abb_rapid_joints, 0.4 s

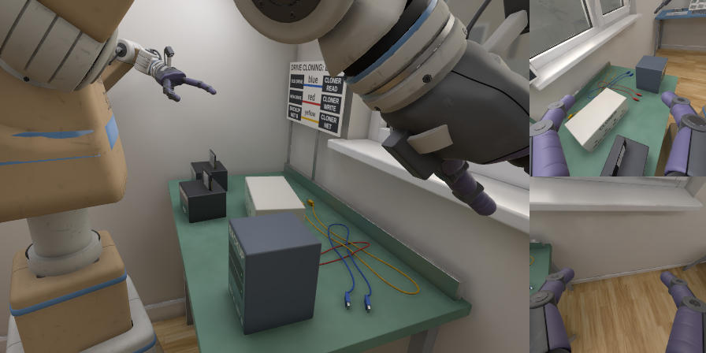R joints 147 17 92 137 66 -21 -138, 275 -624 355, 62 -46 -63, -50 -86 14, 112, tips 0 -65 146, 0 64 147. L joints 34 56 -2 125 -68 21 159, 369 183 381, 28 -89 -35, -96 -25 -12, 112, tips 0 65 146, 0 -64 147. Torso joints 505. Base. Camera 6 -649 446, 57 76 -33, 81 -59 4
T_ROB_R: MoveAbsJ [147.3,17.1,91.9,137.3,66.0,-21.3,-137.6], vmax, fine, tool0;
T_ROB_R: g_MoveTo 111.8;
T_ROB_R: Set_thumb [0.0,-64.6,146.5];
T_ROB_R: Set_index [0.0,63.8,147.2];
T_ROB_L: MoveAbsJ [34.4,56.5,-2.2,125.3,-68.1,21.5,159.3], vmax, fine, tool0;
T_ROB_L: g_MoveTo 112.0;
T_ROB_L: Set_thumb [0.0,64.7,146.4];
T_ROB_L: Set_index [0.0,-63.9,147.0];
Set_torso [504.8];
Set_base [0.0,0.0,0.0];

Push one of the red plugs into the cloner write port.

T_ROB_R: MoveAbsJ [121.9,7.5,104.8,124.5,50.9,-44.6,-126.9], vmax, fine, tool0;
T_ROB_R: g_MoveTo 87.8;
T_ROB_R: Set_thumb [0.0,-54.3,146.3];
T_ROB_R: Set_index [0.0,47.9,147.0];
T_ROB_L: MoveAbsJ [41.9,51.6,-11.8,119.1,-69.2,20.9,138.5], vmax, fine, tool0;
T_ROB_L: g_MoveTo 88.1;
T_ROB_L: Set_thumb [0.0,56.2,146.3];
T_ROB_L: Set_index [0.0,-47.7,146.9];
Set_base [-0.1,0.0,0.0];
